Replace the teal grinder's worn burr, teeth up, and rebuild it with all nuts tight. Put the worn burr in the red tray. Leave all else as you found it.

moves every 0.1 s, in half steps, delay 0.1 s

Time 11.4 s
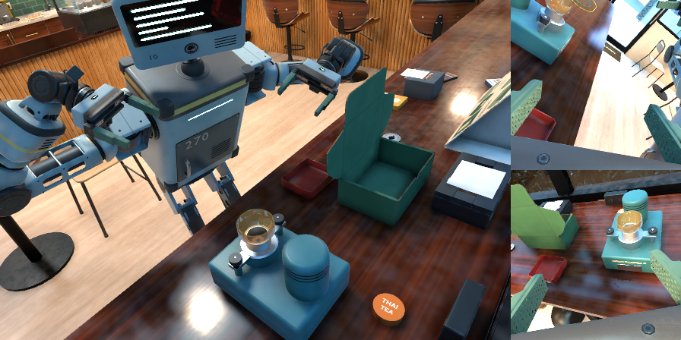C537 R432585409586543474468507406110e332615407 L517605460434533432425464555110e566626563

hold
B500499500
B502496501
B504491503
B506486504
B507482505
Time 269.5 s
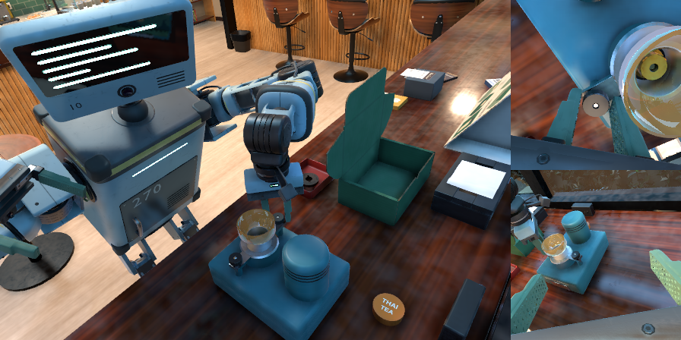C537 R418585342589543486481507402110e320616326 L498633380501600500400500494031e520587453

hold
L500500500500506500489
L500500500500536500500
L500500500500570500500
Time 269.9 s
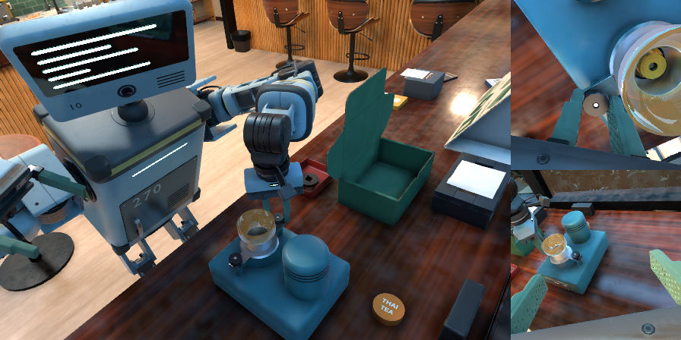C537 R418585342589543485481507402110e320616326 L498633380500600500400500505026e520588453

L500500500500594500500
L500500500500604500494e503512497
L500500500500608500500
L500500500500610500500
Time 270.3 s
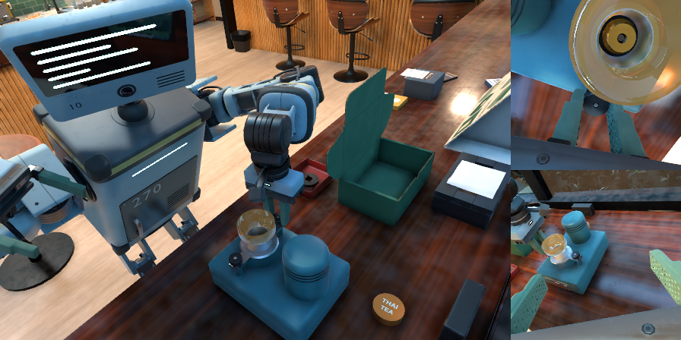C537 R418585342589543485481507402110e321616326 L498633380500600500431500572026e521591453

L500500500501612498500
L500500500501604498500
L500500500500564500500
L500500500500522500500
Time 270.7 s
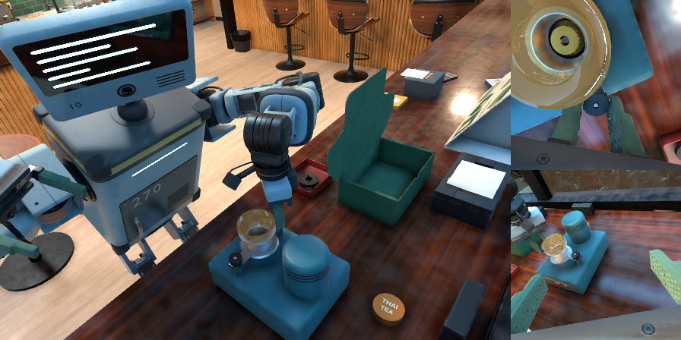C537 R418585342589543486481507402110e321616326 L498633380500600500493500600025e522594452

hold
hold
L500500500500464500510e501490502
L500500500500426500506
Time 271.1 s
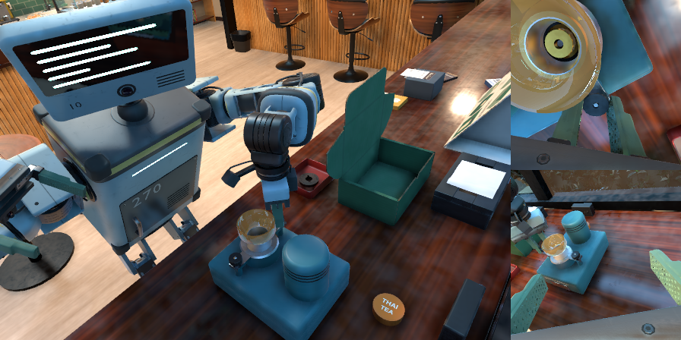C537 R418585342589543485481507402110e321616326 L498633380500600500484500599031e522593452

L500500500500406500500
L500500500499396502500
L500500500499390502500e495480503
L500500500500390500500
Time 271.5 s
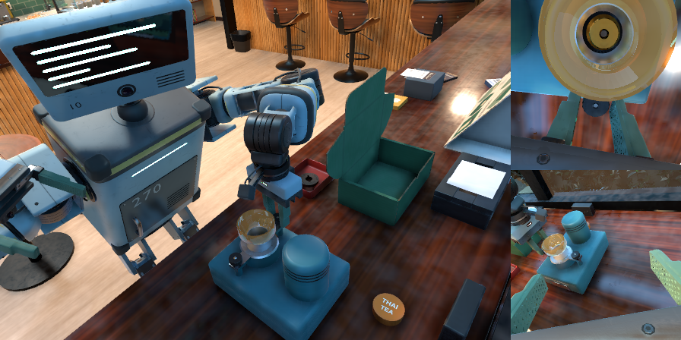C537 R418585342589543486481507402110e320616326 L498633380500600500420500560031e521590453

L500500500500390500500
L500500500500398500500
L500500500500436500500
L500500500500476500500
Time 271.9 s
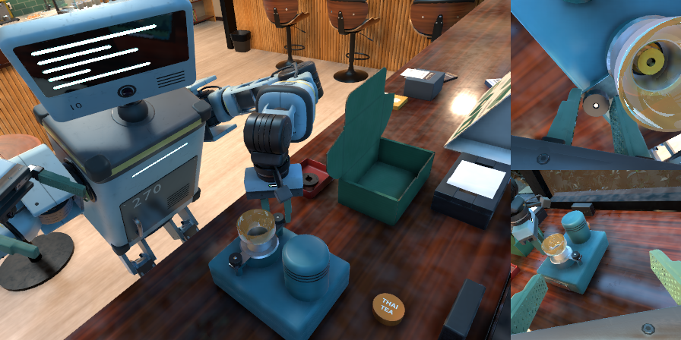C537 R418585342589543485481507402110e320616326 L498633380500600500400500496031e520588453

hold
hold
L500500500500538500489
L500500500500574500500
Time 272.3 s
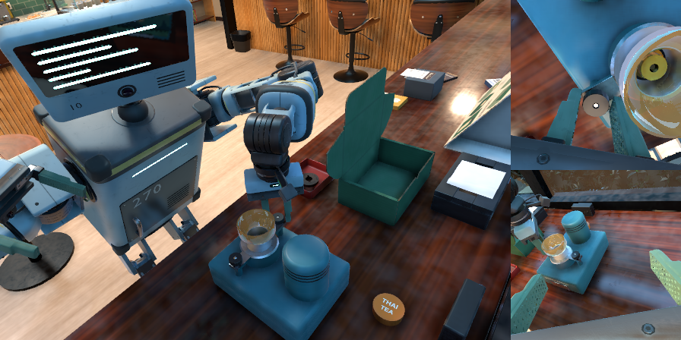C537 R418585342589543485481507402110e320616326 L498633380500600500400500505030e520588453

L500500500500594500500e502508499
L500500500500606500500
L500500500500610500500
L500500500500610500493
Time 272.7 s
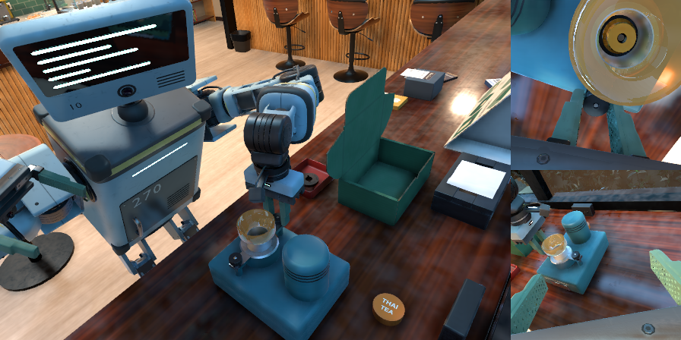C537 R418585342589543486481507402110e320616326 L498633380500600500431500573026e521591452

L500500500500610500504
L500500500500604500500
L500500500500564500500
L500500500500522500500
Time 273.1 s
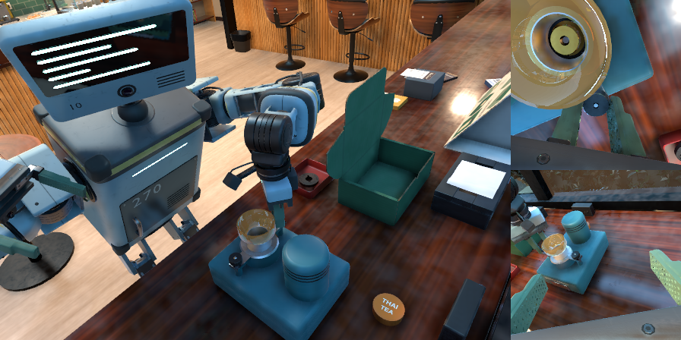C537 R418585342589543486481507402110e320616326 L498633380500600500493500600026e522594451

hold
hold
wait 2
L500500500500464500510
L500500500500428500505e498484506
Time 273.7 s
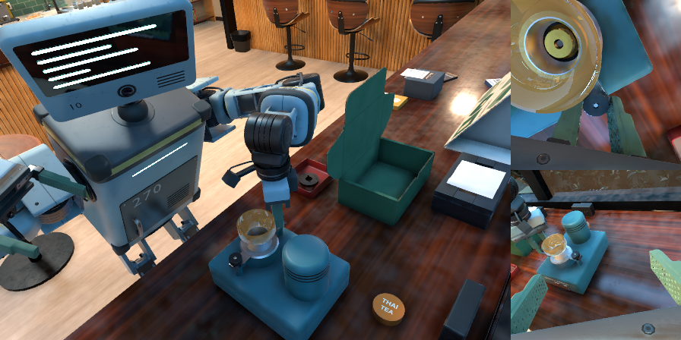C537 R418585342589543485481507402110e320616326 L498633380500600500484500599030e522594452

L500500500500406500500
L500500500500394500500
L500502500500390500500
L500498500500390500500
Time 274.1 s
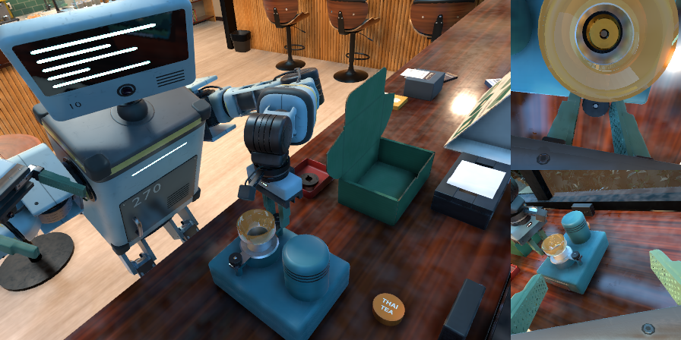C537 R418585342589543485481507402110e321616326 L498633380500600500420500560031e521591452

L500498500500390500500e496480507
L500500500499398502500
L500500500500436500500
L500500500500476500500
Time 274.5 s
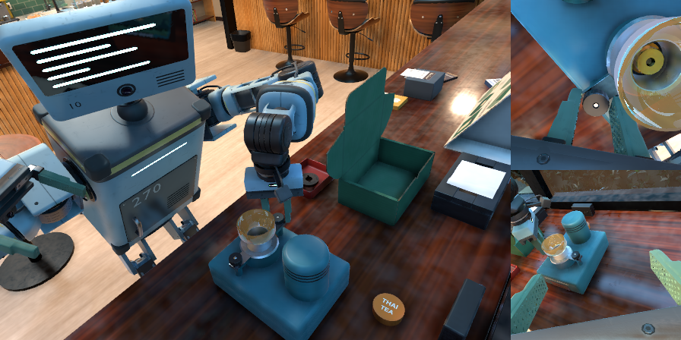C537 R418585342589543485481507402110e321616326 L498633380500600500400500496031e520588453

hold
hold
L500500500500538500489
L500500500500574500500
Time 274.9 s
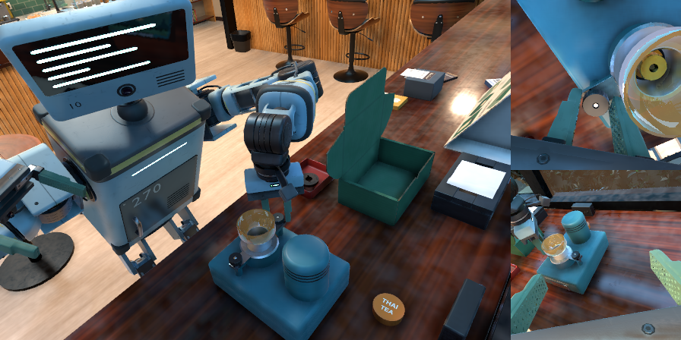C537 R418585342589543485481507402110e321616326 L498633380500600500400500505026e520588453

L500502500500594500500
L500502500500606500500
L500502500501610498493e502512499
L500502500501610498504
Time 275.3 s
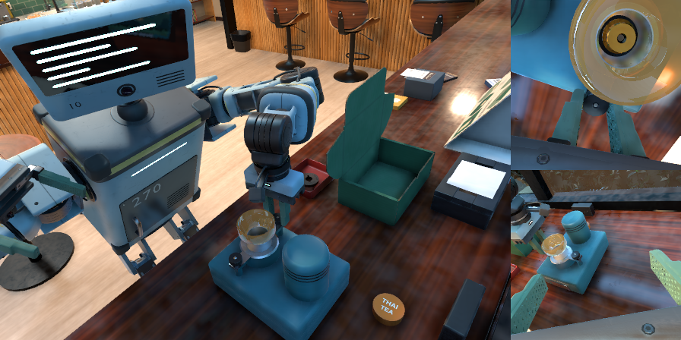C537 R418585342589543485481507402110e321616326 L498633380500600500431500573026e521591452

L500502500500610500500
L500502500500602500500
L500502500500564500500
L500502500500524500500
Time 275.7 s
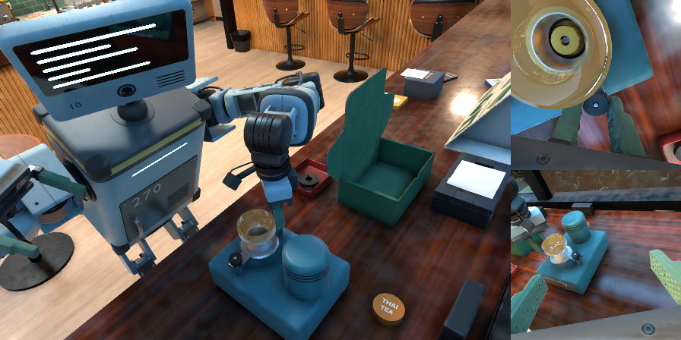C537 R418585342589543485481507402110e321616326 L497633380500600500493500600026e522594451

hold
hold
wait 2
L500502500500464500510
L500502500500426500505e496484505
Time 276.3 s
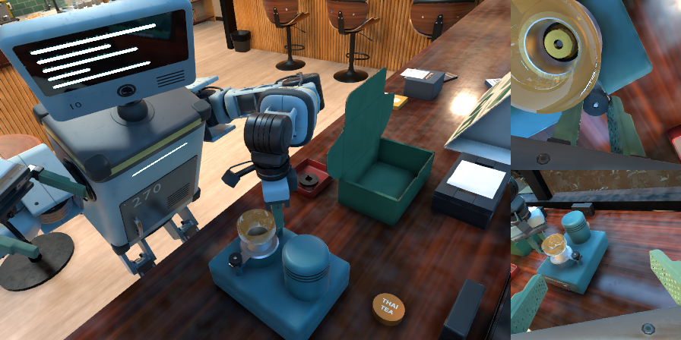C537 R418585342589543485481507402110e321616326 L497633380500600500492500600026e521594451

L500500500500404500500
L500498500498394499500
L500500500500390500500
L500500500499390502500
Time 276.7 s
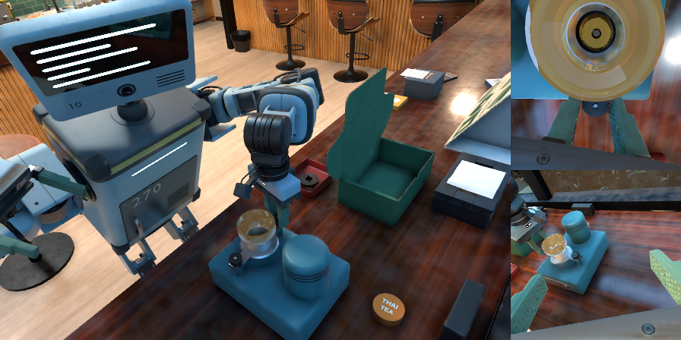C537 R418585342589543485481507402110e321616326 L497633380500600500427500568031e521591452

L500500500499390502500
L500500500500398500500e494480505
L500498500500436500500
L500498500500476500500
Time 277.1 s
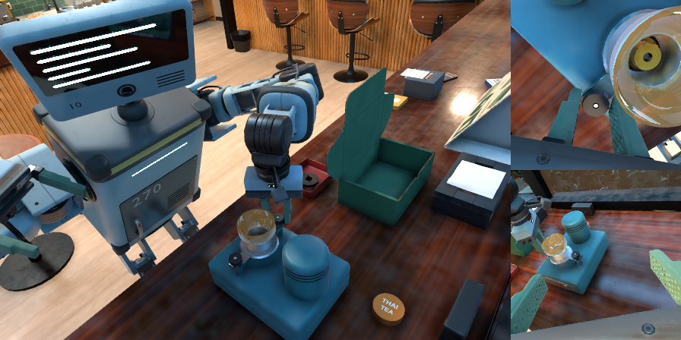C537 R418585342589543486481507402110e320616326 L498633380500600500400500499031e520587453

hold
hold
L500502500500538500489
L500500500500574500500
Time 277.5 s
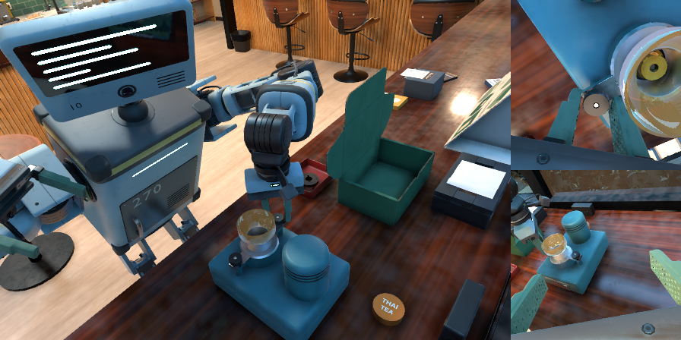C537 R418585342589543485481507402110e320616326 L498633380500600500400500497031e520588453

L500500500500594500500
L500500500500606500500
L500500500500610500494
L500500500498610499500e502508499
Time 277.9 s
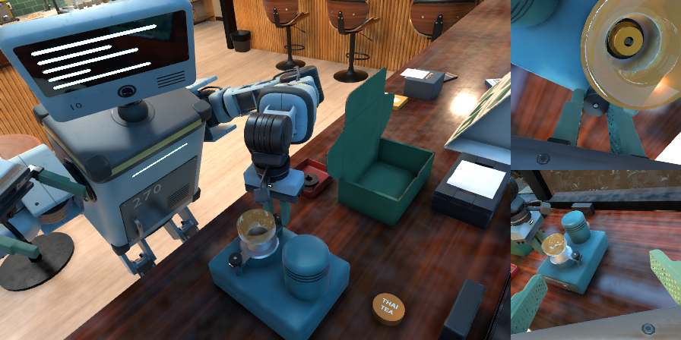C537 R418585342589543486481507402110e320616326 L498633380500600500424500565025e521592452

L500500500498610499500
L500500500499604498500
L500500500498564499500
L500500500500522500500
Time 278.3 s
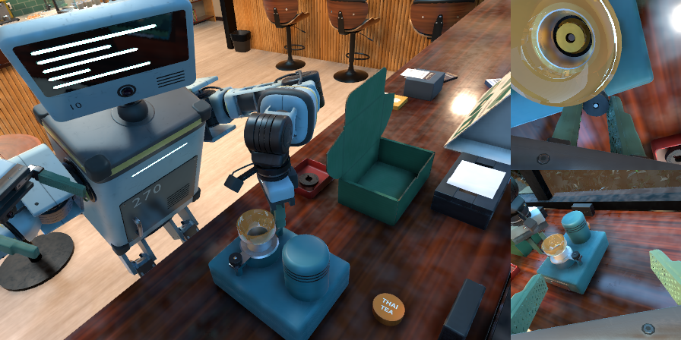C537 R418585342589543486481507402110e320616326 L498633380500600500490500600025e522594452

hold
hold
L500500500500464500510
L500500500500426500506
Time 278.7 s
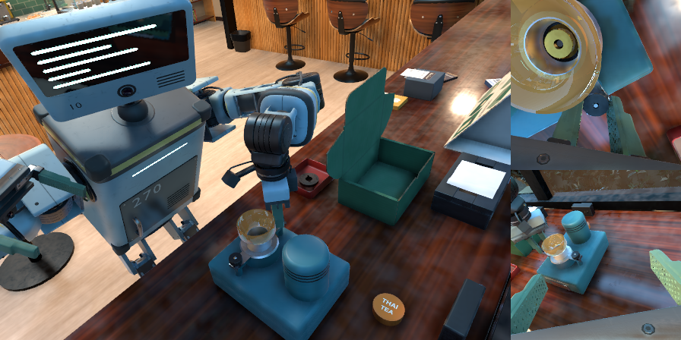C537 R418585342589543486481507402110e320616326 L498633380500600500491500600025e521594452

L500500500500406500500
L500500500500396500500
L500500500499390502500e496480505
L500500500499390502500
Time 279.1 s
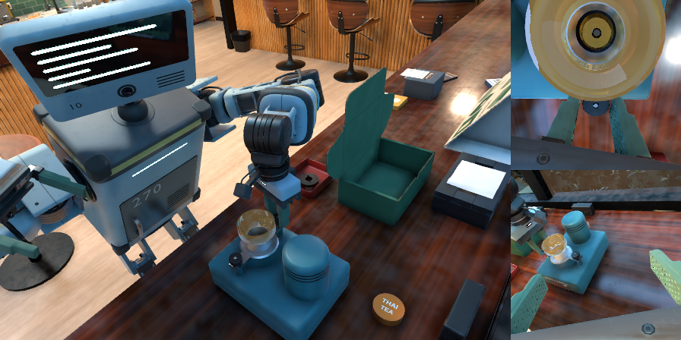C537 R418585342589543485481507402110e320616326 L497633380500600500427500568031e521591452

L500500500500390500500
L500500500500398500500
L500498500500436500500
L500500500500476500500
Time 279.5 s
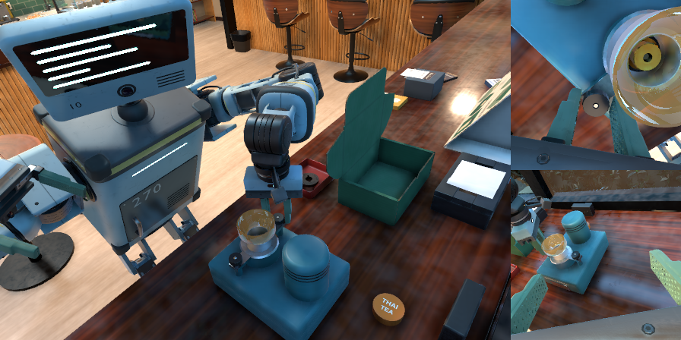C537 R418585342589543486481507402110e321616326 L498633380500600500400500499031e520588453

hold
hold
L500500500500538500489
L500500500500574500500
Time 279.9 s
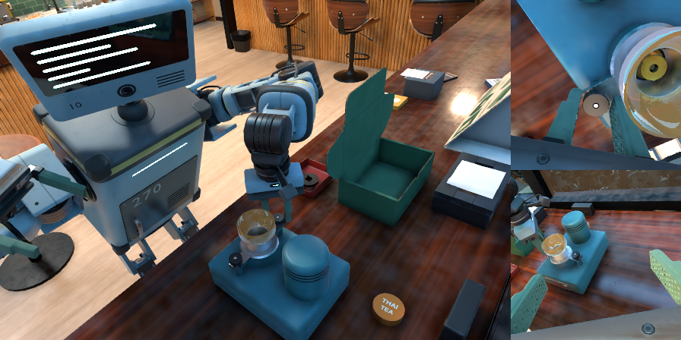C537 R418585342589543486481507402110e321616326 L498633380500600500400500497031e520588453

L500502500500594500500
L500502500500606500500e502510499
L500502500500610500500
L500502500500610500493
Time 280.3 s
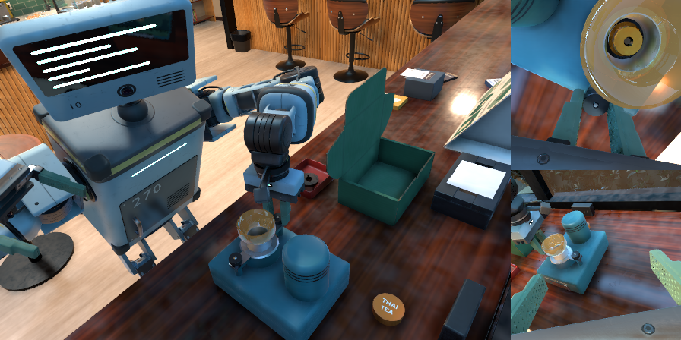C537 R418585342589543485481507402110e320616326 L498633380500600500424500565026e521591452

L500502500501610498504
L500502500501602498500
L500502500500564500500
L500502500500524500500
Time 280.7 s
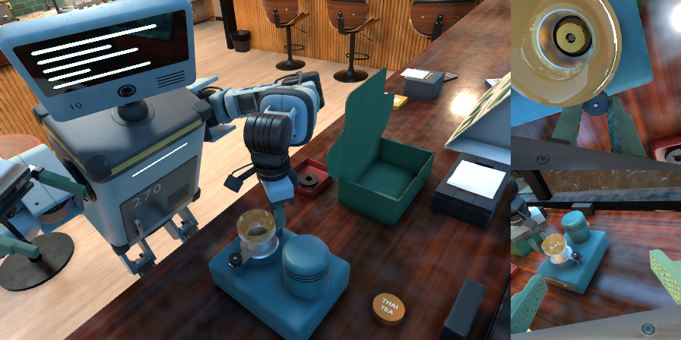C537 R418585342589543485481507402110e320616326 L497633380500600500490500599026e522594451

hold
hold
hold
hold
L500502500500464500510
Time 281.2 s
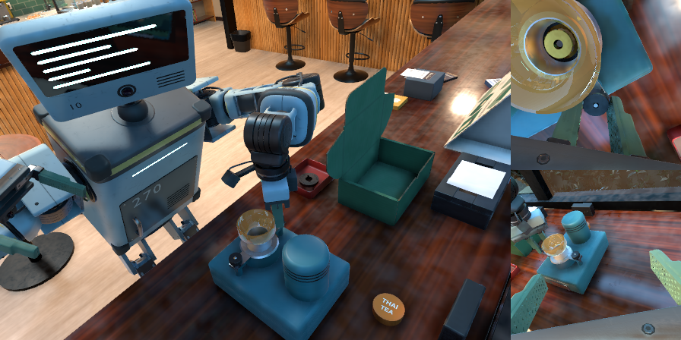C537 R418585342589543485481507402110e320616326 L497633380500600500495500600026e522594451

L500502500500426500505
L500502500500404500500e498482508
L500498500498394499500
L500498500498390501500
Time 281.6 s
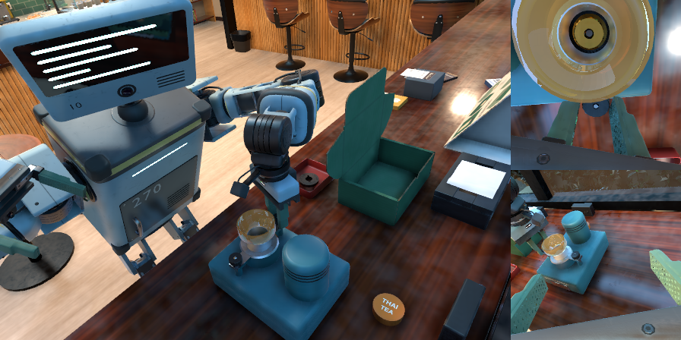C537 R418585342589543485481507402110e321616326 L497633380500600500434500575031e521591452

L500500500499390502500
L500500500500390500500
L500500500500398500500
L500500500500436500500
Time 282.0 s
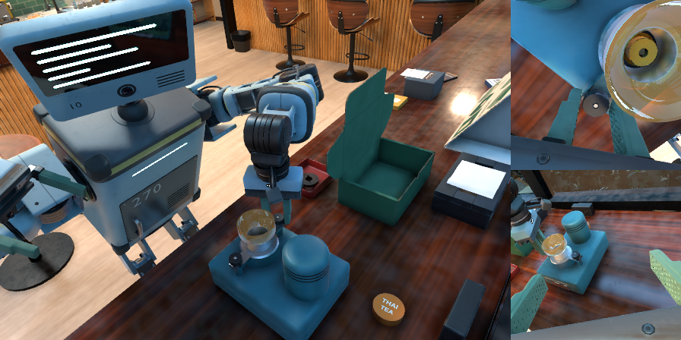C537 R418585342589543486481507402110e321616326 L497633380500600500400500505031e521589453

L500500500500476500500e498492501
hold
hold
L500500500500538500489
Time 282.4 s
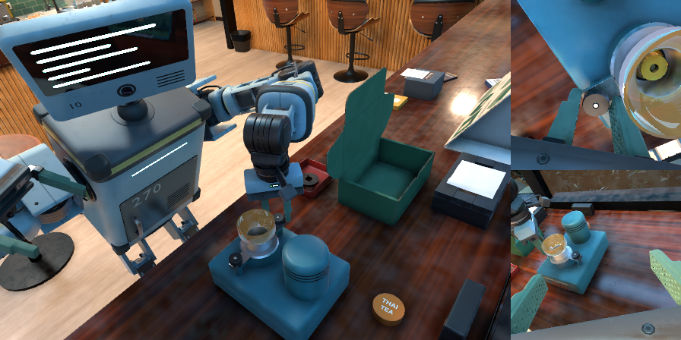C537 R418585342589543485481507402110e321616326 L498633380500600500400500494031e520588453

L500500500500574500500
L500500500500594500500
L500500500500606500500
L500500500500610500494e503514497
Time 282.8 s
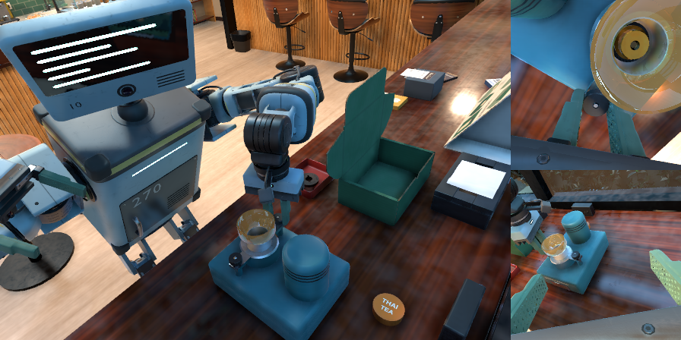C537 R418585342589543486481507402110e321616326 L498633380500600500418500557025e521591453

L500500500500610500500
L500500500501610498500
L500500500501602498500
L500500500500564500500
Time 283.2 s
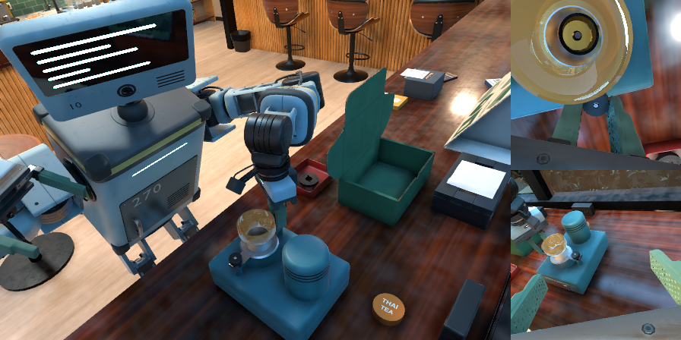C537 R418585342589543486481507402110e321616326 L498633380500600500484500599025e522594452

L500500500500524500500
hold
hold
L500500500500464500510e499488504
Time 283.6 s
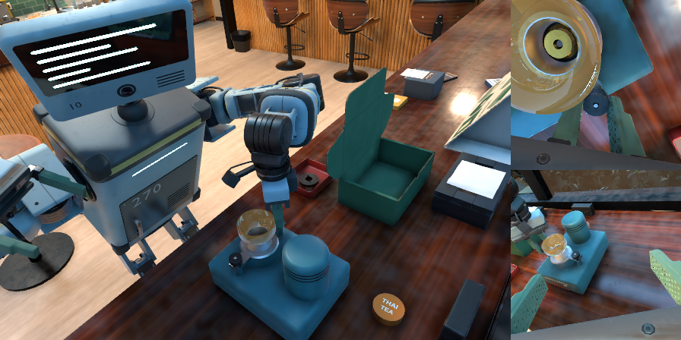C537 R418585342589543485481507402110e321616326 L498633380500600500495500600025e522595451

L500500500500426500506
L500500500500404500500
L500500500500394500500
L500500500499390502500
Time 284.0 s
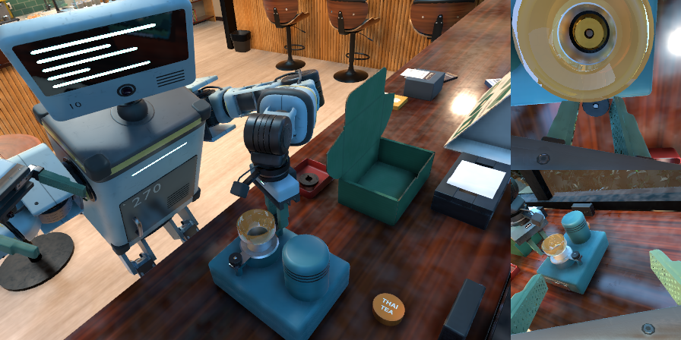C537 R418585342589543485481507402110e321616326 L498633380500600500434500575031e521592452

L500500500499390502500
L500500500500390500500e494478505
L500498500500398500500
L500498500500436500500
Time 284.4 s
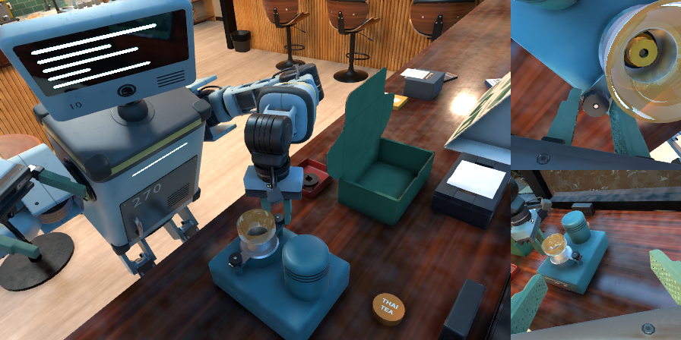C537 R418585343589543486481507402110e321616326 L498633380500600500400500504031e520588453

L500500500
hold
L500500500500500500500
hold
hold
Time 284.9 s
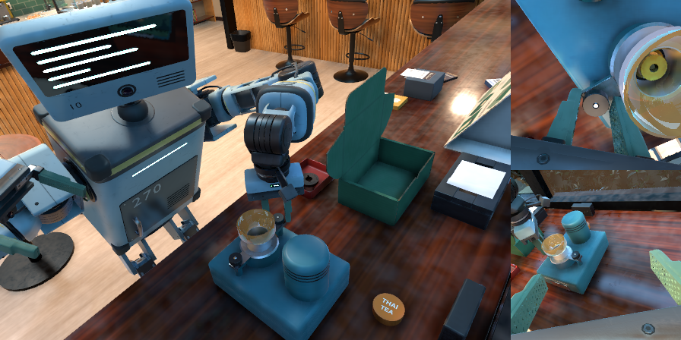C537 R418585342589543485481507402110e321616326 L498633380500600500400500494031e520588453

L500500500500536500489
L500500500500574500500
L500502500500596500500
L500502500501604498500
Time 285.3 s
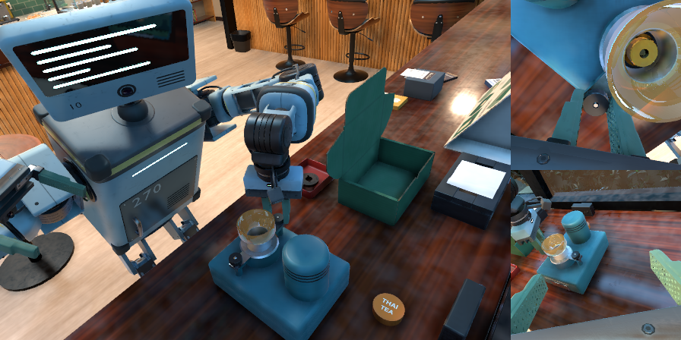C537 R418585342589543485481507402110e321616326 L498633380500600500408500539026e521590453

L500502500501608498500
L500502500500610500493e502510499
L500502500500612500504
L500502500500604500500
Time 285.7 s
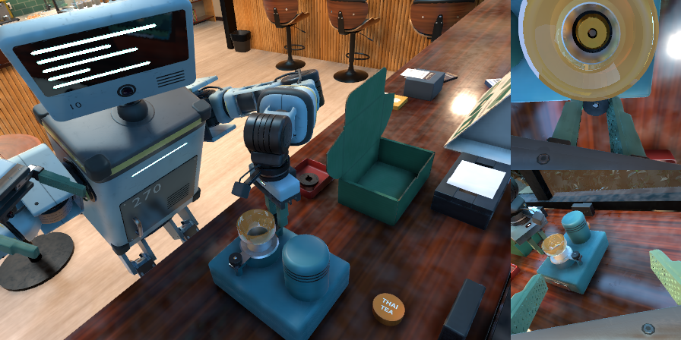C537 R418585342589543485481507402110e321616326 L498633380500600500466500594026e521593452

L500502500500564500500
L500502500500522500500
hold
hold
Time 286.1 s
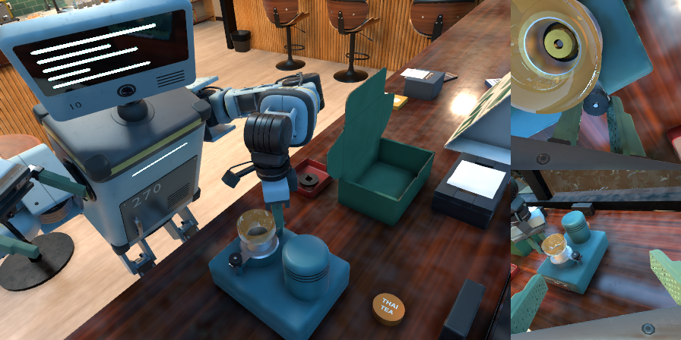C537 R418585342589543486481507402110e321616326 L498633380500600500494500600026e522594451

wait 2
L500502500500464500510
L500502500500426500505
L500500500500404500500
L500498500500396500500e496482505
